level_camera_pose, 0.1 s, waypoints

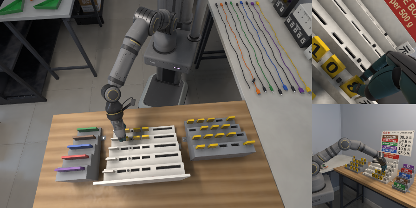R -147 716 203, 1 99 -10, 15 -10 -98, 0, tips 13 31 104, 13 46 106, 5 37 53. Base. Camera 1625, -1 89 46, 100 1 0
R463679301501599490515490402000t500500500i500500500m500500500 B500500500

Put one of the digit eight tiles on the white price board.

R463681301t500509497i502491497
